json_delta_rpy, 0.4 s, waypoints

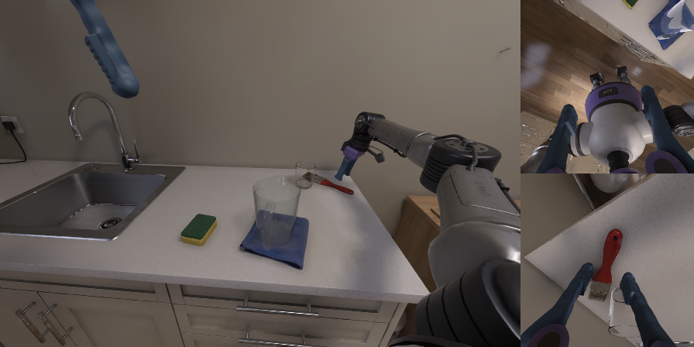R 453 -768 73, 26 1 -97, -5 100 0, 45. L 306 -32 416, 0 0 -100, 0 -100 0, 100. Camera 110 -59 421, 69 -58 -44, -64 -77 0

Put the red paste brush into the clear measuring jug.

{"right": {"position": {"x": -1.7, "y": -0.5, "z": -54.4}, "rotation": {"roll": 0.0, "pitch": 0.1, "yaw": 2.0}}, "left": {"position": {"x": 0.1, "y": 0.2, "z": -0.1}}}
